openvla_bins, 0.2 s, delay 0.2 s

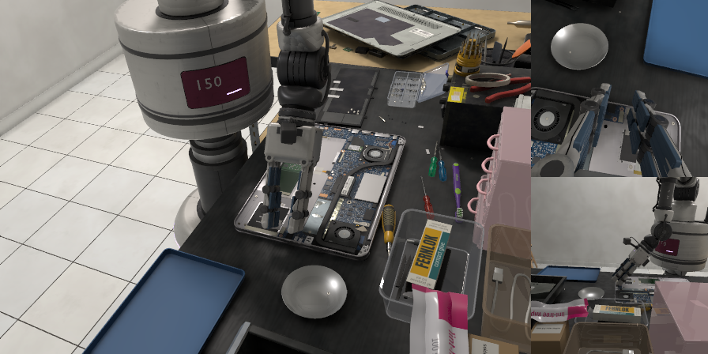R 32 70 814, -13 99 5, -91 -14 39, 33. Camera 616, -10 -77 -63

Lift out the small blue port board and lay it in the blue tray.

128 128 128 128 128 128 69
